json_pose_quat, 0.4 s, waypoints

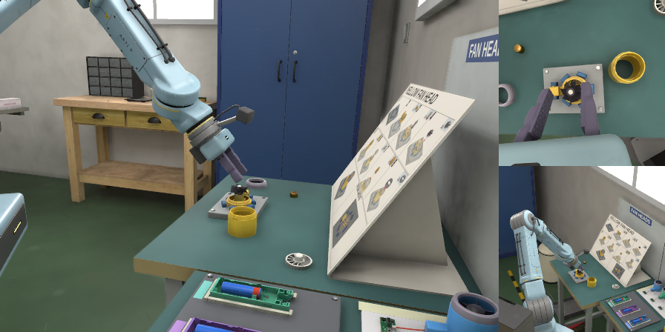R 580 91 84, 56 -28 -78, -45 -89 0, 41. Base. Camera 378 -584 298, 31 91 -27, 95 -31 3
{"arm": {"position": [0.580, 0.091, 0.084], "rotation": [0.077, 0.918, -0.218, 0.322], "gripper": 0.041}, "base": [0.000, 0.000, 0.000]}

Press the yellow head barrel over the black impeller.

{"arm": {"position": [0.566, 0.040, 0.112], "rotation": [0.086, 0.910, -0.245, 0.324], "gripper": 0.056}}
